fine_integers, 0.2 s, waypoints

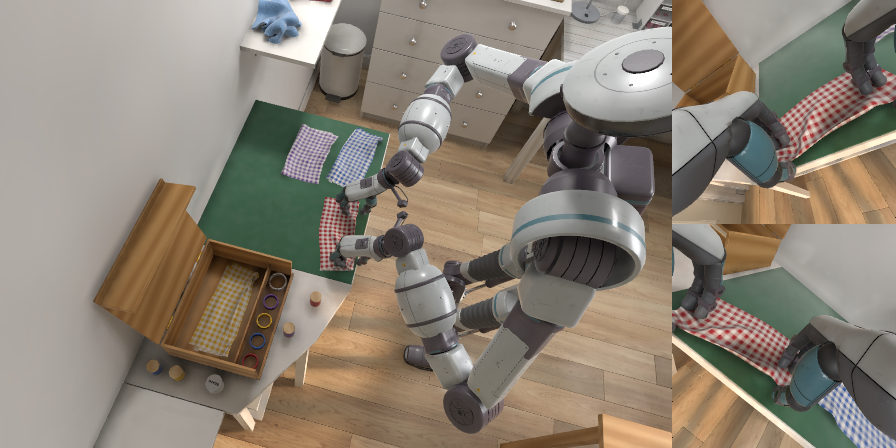R 498 -60 24, 1 1 -100, 97 23 2, 32, tips 21 32 153, 30 84 155, 6 84 155. L 461 118 24, 2 -1 -100, -99 -17 -2, 31, tips 21 -32 153, 30 -83 155, 6 -84 154. Base. Camera 440 741 1328, 7 -49 -87, -95 -29 9
49774,-6024,2436,19443,24651,300,3184,2117,3187,15311,2979,8414,15450,555,8407,15455,46082,11809,2435,-24000,20178,-258,3148,2128,-3186,15298,2971,-8323,15451,567,-8425,15424,0,0,0

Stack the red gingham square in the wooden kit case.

49774,-6025,2136,19440,24636,326,3168,2107,3201,15310,2981,8407,15452,555,8457,15455,46082,11810,2135,-23999,20180,-254,3149,2138,-3172,15298,2975,-8385,15453,565,-8416,15428,-2,6,0
